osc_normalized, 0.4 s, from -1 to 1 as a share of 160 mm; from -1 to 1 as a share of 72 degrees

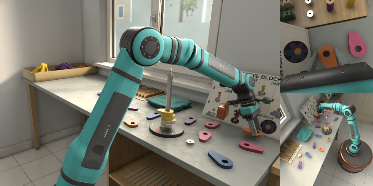R 821 -308 42, 3 -42 -91, -100 -8 0, 55. Base. Camera -186 -596 467, 66 70 -28, 73 -68 3

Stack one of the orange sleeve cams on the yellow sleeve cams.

[-0.276, 0.299, 0.513, 0.026, 0.010, 0.226, 0.11, 0.000, 0.000, 0.000]
